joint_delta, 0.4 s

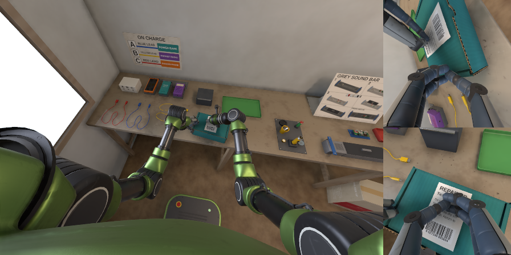R joints -10 15 84 46 -77 67, 644 -36 93, 51 17 -84, 32 -95 0, 0, tips 0 -2 139, 12 1 143, -12 1 142. L joints -9 9 93 5 -95 -34, 603 72 94, 54 -51 -67, -49 45 -75, 0, tips 0 4 144, 12 -5 146, -12 -4 146. Torso joints 683. Base. Camera 103 12 874, 51 9 -86, 17 -99 0

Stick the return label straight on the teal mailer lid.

R482412605491497528500t500493504i500505503m500507505 L499500488497513498500t500498499i500501499m500502499
